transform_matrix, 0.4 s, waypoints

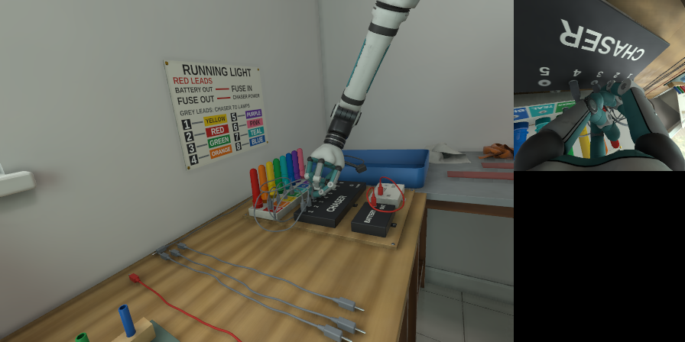R 598 -145 58, 27 47 -84, 46 70 54, 22, tips 0 30 94, 11 1 142, 10 -6 122, 6 -15 112, -11 1 141. Base. Camera 308 489 319, 59 -77 -24, -80 -58 -13
matrix: -0.847 0.459 0.269 0.598 0.531 0.702 0.475 -0.145 0.029 0.545 -0.838 0.058; gripper: 0.022; thumb: 0.000 0.030 0.094; index: 0.011 0.001 0.142; middle: 0.010 -0.006 0.122; ring: 0.006 -0.015 0.112; little: -0.011 0.001 0.141
base: 0.000 0.000 0.000

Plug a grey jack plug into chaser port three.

matrix: -0.847 0.461 0.266 0.598 0.531 0.703 0.473 -0.145 0.031 0.542 -0.840 0.054; gripper: 0.024; thumb: 0.000 0.028 0.100; index: 0.008 -0.002 0.138; middle: 0.006 -0.009 0.116; ring: 0.012 -0.017 0.100; little: -0.007 -0.001 0.138
